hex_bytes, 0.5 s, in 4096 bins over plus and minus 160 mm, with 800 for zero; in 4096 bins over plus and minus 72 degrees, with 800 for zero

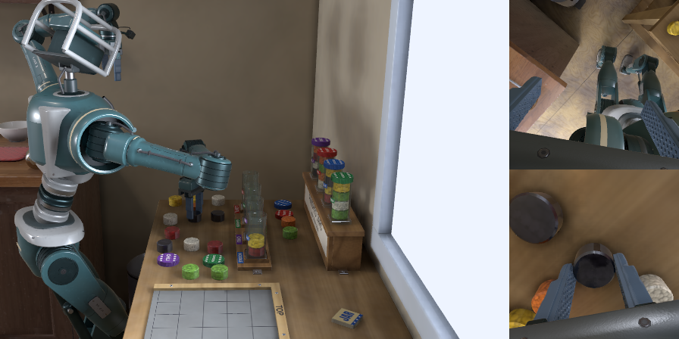R -177 733 1814, 0 100 1, -46 1 -89, 42. L -487 347 2110, 0 100 0, 52 0 -85, 110. Base. Camera 761, 1 31 95, 100 -2 0

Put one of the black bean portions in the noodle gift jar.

9628C155F7FF8007DDA16800800800800800800000800800800
